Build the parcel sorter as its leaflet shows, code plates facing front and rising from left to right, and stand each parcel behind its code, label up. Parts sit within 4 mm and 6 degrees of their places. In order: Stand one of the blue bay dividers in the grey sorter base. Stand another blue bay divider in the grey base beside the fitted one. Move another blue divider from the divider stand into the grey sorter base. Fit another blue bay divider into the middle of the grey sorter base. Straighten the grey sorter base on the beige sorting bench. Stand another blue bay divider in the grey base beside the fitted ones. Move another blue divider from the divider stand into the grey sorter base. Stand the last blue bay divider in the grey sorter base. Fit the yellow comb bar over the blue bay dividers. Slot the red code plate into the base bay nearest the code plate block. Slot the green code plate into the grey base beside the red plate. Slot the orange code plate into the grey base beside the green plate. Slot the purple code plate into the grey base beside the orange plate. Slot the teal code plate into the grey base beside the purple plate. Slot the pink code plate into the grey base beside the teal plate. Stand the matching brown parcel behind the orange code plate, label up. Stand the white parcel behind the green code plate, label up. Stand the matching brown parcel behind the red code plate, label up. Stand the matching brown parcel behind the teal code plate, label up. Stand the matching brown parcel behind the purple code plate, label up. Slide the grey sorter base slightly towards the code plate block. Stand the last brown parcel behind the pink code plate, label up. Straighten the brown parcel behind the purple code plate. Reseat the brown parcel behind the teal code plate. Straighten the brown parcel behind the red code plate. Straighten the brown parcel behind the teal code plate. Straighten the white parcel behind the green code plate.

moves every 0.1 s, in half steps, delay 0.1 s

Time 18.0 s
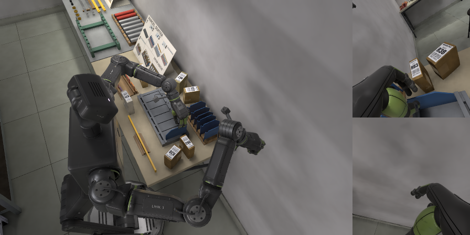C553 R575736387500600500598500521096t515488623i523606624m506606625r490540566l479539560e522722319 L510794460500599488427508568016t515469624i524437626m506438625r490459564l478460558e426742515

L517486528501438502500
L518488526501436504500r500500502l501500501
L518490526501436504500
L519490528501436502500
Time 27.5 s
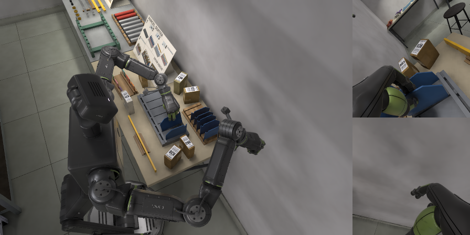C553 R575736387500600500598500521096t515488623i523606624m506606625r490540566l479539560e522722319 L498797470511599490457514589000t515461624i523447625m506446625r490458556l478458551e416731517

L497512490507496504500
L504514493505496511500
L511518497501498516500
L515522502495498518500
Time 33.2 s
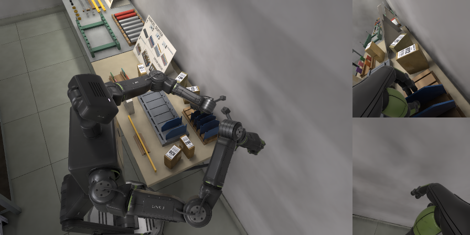C553 R575736387500600500598500521096t515488623i523606624m506606625r490540566l479539560e522722319 L540805490508599509547504412016t515469624i524438626m506438625r490460566l478461559e478746488

hold
hold
Lt500495500i500505500m500505500
hold
Lt500495500i500506500m500505500
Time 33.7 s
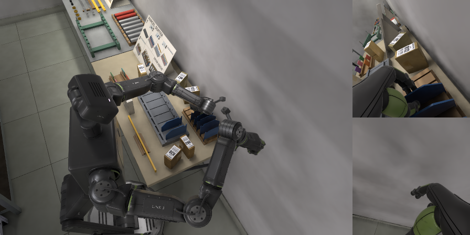C553 R575736387500600500598500521096t515488623i523606624m506606625r490540566l479539560e522722319 L540805490508599509547504412011t515467624i524440626m507440625r490460566l478461559e478746488

Lt500495500i500506500m500505500
Lt500496500i500506500m500505500
Lt500495500i500506500m500505500
L499486498t500498499i500502499m500501499
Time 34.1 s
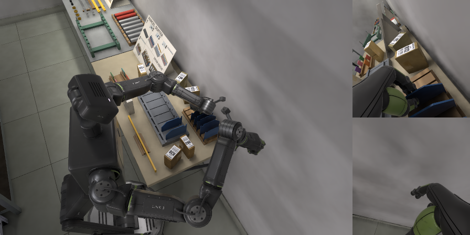C553 R575736387500600500598500521096t515488623i523606624m506606625r490540566l479539560e522722319 L540805490508599509547504412001t515462625i524447626m507447626r490460566l478461559e478746488

L499464498t500493497i499503498m499502498r500500499l501500499
L494454500501510502500t501489496i498504498m499503498r500500497l501500497
L481458506501530502500
L470470511501548502500t501491497i499505498r500500497e455474553
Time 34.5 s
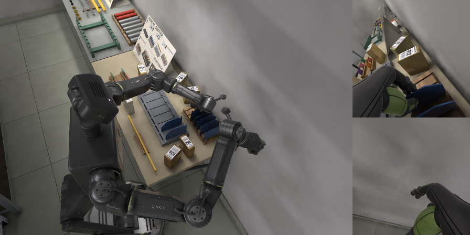C553 R575736387500600500598500521096t515488623i523606624m506606625r490540566l479539560e522722319 L538797490508599508538505407000t515460624i523446626m506446625r490460563l479461557e475742493

L465482515501558502500m500504498r500500497l500500498e441474560
L461490516501564504500l500499498e432478558
L461494516503564503500r500500497l501499498e426482553
L462492513503564503500r500500497l500499498e423482548
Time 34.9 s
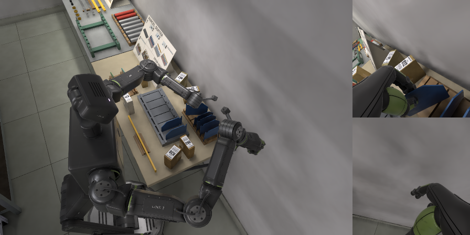C553 R575736387500600500598500521096t515488623i523606624m506606625r490540566l479539560e522722319 L530795494510599506491507401000t515460624i524447625m506446625r491460560l479460554e460737506

L462490512501564504500e417480544
L460490512501564502500r499499498l500500498e410476540
L459492510502566501500e404474535
L459492508504566501500
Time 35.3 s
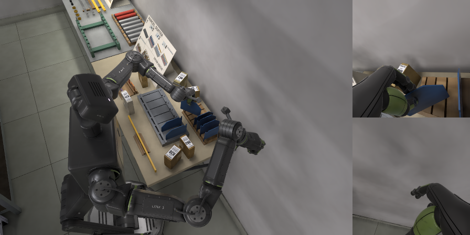C553 R575736387500600500598500521096t515488623i523606624m506606625r490540566l479539560e522722319 L523794496510599503450508414000t515460624i524447625m506446625r490459558l479459552e440732515

L461490508504564501500r500499499l500499499
L459492504502564501500
L462492499502566501500
L462490493504566499500r500499499
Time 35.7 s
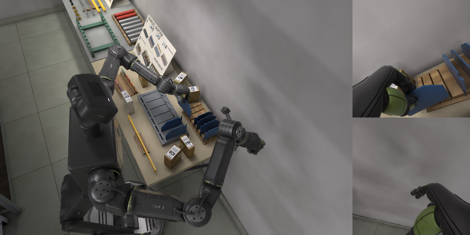C553 R575736387500600500598500521096t515488623i523606624m506606625r490540566l479539560e522722319 L515792498510599501415509449000t515460624i524447625m506446625r490458557l478459551e419727518

L462490486504564499500
L463492482504564499500
L468492483503560497500
L470492484503556497500
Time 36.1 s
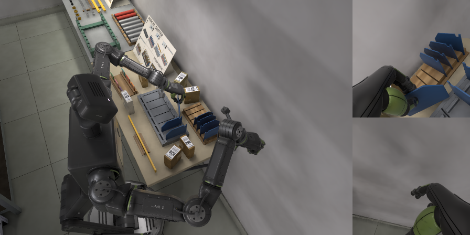C553 R575736387500600500598500521096t515488623i523606624m506606625r490540566l479539560e522722319 L506791495512599498401512500000t515460624i524447625m506446625r490458556l478458551e407724517

L470492482504556499500
L471494481504556499500
L471494480501556498500
L470492478501558498500
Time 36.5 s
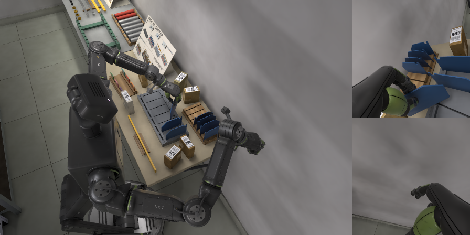C553 R575736387500600500598500521096t515488623i523606624m506606625r490540566l479539560e522722319 L500790491512599496410513541000t515460624i524447625m506446625r490458556l478458551e403723516

L468492476503562497500
L467492474503566495500
L469492474501564496500
L472494475501558498500
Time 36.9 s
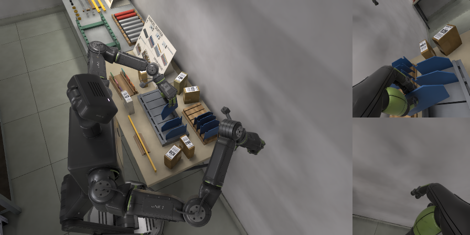C553 R575736387500600500598500521096t515488623i523606624m506606625r490540566l479539560e522722319 L493788486513599492439514578000t515460624i524447625m506446625r490458556l478458551e404723516

L478506482502544499500
L488526489500522500500
L494528495500508500500
L498512499
